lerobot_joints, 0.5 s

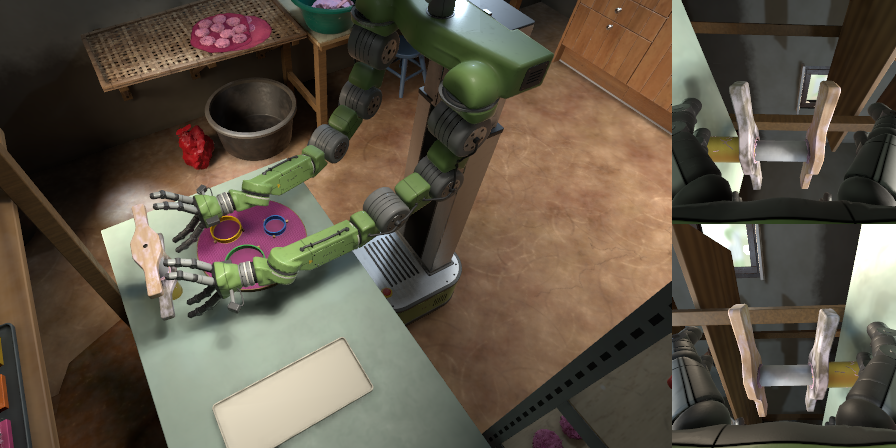R joints -21 16 33 54 110 31 51, 804 -27 156, 100 -4 0, 0 0 -100, 126, tips 18 -93 134, 18 93 134, -18 93 135, -18 -93 134. L joints 4 9 58 29 77 -19 113, 829 177 158, 98 -21 0, 0 0 100, 126, tips 18 94 133, 18 -93 134, -18 -94 134, -18 92 135. Torso joints 579. Base. Camera 734 779 1071, -28 -53 -80, -88 48 0
{"right_j1.pos": -21.0, "right_j2.pos": 16.4, "right_j3.pos": 33.0, "right_j4.pos": 54.3, "right_j5.pos": 110.5, "right_j6.pos": 30.8, "right_j7.pos": 51.2, "right_grip.pos": 100, "right_thumb_x.pos": 18.4, "right_thumb_y.pos": -92.9, "right_thumb_z.pos": 133.8, "right_index_x.pos": 18.4, "right_index_y.pos": 93.4, "right_index_z.pos": 134.4, "right_middle_x.pos": -18.4, "right_middle_y.pos": 93.1, "right_middle_z.pos": 134.6, "right_ring_x.pos": -18.4, "right_ring_y.pos": -93.2, "right_ring_z.pos": 134.1, "left_j1.pos": 3.6, "left_j2.pos": 8.6, "left_j3.pos": 58.3, "left_j4.pos": 28.5, "left_j5.pos": 77.4, "left_j6.pos": -19.1, "left_j7.pos": 112.9, "left_grip.pos": 100, "left_thumb_x.pos": 18.5, "left_thumb_y.pos": 93.9, "left_thumb_z.pos": 132.8, "left_index_x.pos": 18.4, "left_index_y.pos": -92.7, "left_index_z.pos": 134.1, "left_middle_x.pos": -18.4, "left_middle_y.pos": -93.7, "left_middle_z.pos": 133.7, "left_ring_x.pos": -18.4, "left_ring_y.pos": 92.0, "left_ring_z.pos": 134.8, "t1.pos": 579.4, "forward.pos": 0.0, "left.pos": 0.0, "turn_left.pos": 0.0}

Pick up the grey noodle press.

{"right_j1.pos": -19.0, "right_j2.pos": 24.3, "right_j3.pos": 27.5, "right_j4.pos": 48.8, "right_j5.pos": 109.2, "right_j6.pos": 26.2, "right_j7.pos": 55.7, "right_grip.pos": 100, "right_thumb_x.pos": 18.4, "right_thumb_y.pos": -84.9, "right_thumb_z.pos": 139.9, "right_index_x.pos": 18.4, "right_index_y.pos": 80.6, "right_index_z.pos": 142.6, "right_middle_x.pos": -18.4, "right_middle_y.pos": 83.1, "right_middle_z.pos": 141.2, "right_ring_x.pos": -18.4, "right_ring_y.pos": -84.7, "right_ring_z.pos": 139.8, "left_j1.pos": 2.3, "left_j2.pos": 18.4, "left_j3.pos": 48.4, "left_j4.pos": 27.2, "left_j5.pos": 79.4, "left_j6.pos": -16.3, "left_j7.pos": 109.2, "left_grip.pos": 100, "left_thumb_x.pos": 18.5, "left_thumb_y.pos": 82.8, "left_thumb_z.pos": 141.6, "left_index_x.pos": 18.4, "left_index_y.pos": -82.1, "left_index_z.pos": 141.9, "left_middle_x.pos": -18.4, "left_middle_y.pos": -83.4, "left_middle_z.pos": 140.8, "left_ring_x.pos": -18.4, "left_ring_y.pos": 82.9, "left_ring_z.pos": 141.8, "t1.pos": 579.4, "forward.pos": 0.0, "left.pos": 0.2, "turn_left.pos": 0.0}
